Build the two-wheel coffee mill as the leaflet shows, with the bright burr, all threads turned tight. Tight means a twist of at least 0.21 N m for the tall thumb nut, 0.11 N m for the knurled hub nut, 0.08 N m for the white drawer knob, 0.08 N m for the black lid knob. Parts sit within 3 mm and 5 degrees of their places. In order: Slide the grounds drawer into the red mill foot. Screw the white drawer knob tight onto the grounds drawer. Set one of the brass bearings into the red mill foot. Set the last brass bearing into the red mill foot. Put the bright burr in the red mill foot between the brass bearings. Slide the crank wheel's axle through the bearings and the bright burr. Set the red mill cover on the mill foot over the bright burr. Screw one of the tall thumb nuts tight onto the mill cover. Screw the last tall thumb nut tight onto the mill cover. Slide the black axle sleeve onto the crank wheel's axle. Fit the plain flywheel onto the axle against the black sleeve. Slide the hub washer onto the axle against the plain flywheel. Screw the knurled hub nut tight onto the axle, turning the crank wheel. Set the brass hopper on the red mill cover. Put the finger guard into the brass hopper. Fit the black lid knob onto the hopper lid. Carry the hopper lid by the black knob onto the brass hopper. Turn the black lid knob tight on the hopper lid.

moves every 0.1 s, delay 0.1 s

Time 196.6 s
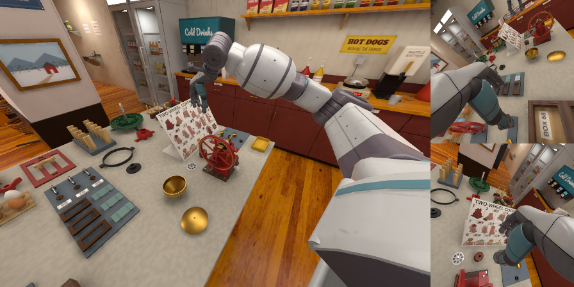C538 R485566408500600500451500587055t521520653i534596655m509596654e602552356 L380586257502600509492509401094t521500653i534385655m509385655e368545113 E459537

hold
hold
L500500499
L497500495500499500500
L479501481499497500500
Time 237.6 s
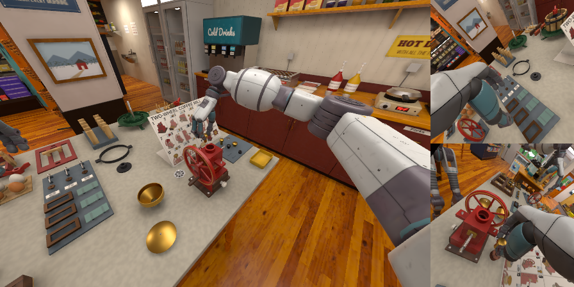C538 R488591387500600501437501422018t522537653i533575655m509575655e586549342 L358568323500600499546499411083t522494653i534391655m509391654e332534192 E482537

R491494475499478499500e483497504
R495512488499490499500
R499516497
hold
R501500500499500500500
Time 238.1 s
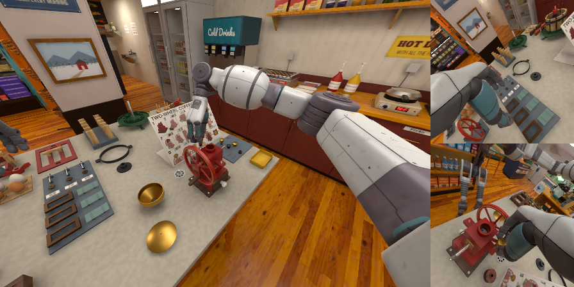C538 R484590378500600501459501409018t522537653i533575655m509575655e581549343 L358568323500600499546499411083t522494653i534391655m509391654e332534192 E482537

hold
hold
R499501500
R500503501
R500504501499500501500
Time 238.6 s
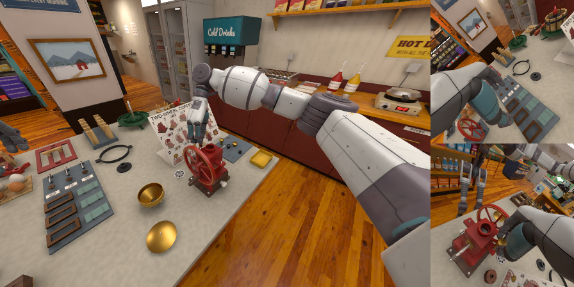C538 R484591378500600500459501409018t522537653i533575655m509575655e581550344 L358568323500600499546499411083t522494653i534391655m509391654e332534192 E482537

R500504501
R500504500
R500505500
R500505499
R500505500
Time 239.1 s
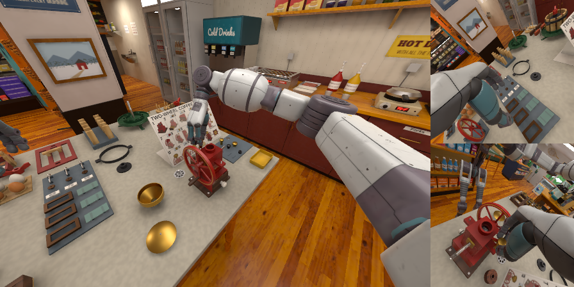C538 R485593379500600500459499409018t522537653i533575655m509575655e581552344 L358568323500600499546499411083t522494653i534391655m509391654e332534192 E482537

R500505500
R500505500
R500504500
hold
R500500500
hold
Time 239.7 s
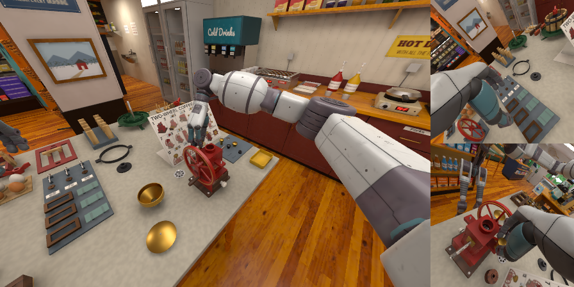C538 R484595379499600500459499409018t522537653i533575654m509575654e581552344 L358568323500600499546499411083t522494653i534391655m509391654e332534192 E482537

hold
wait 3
R500500500500520500500
R500500499500541499500e542502488
R501500499500553500500
R502500499500551501500t500513497i499493498m500494497e553496482
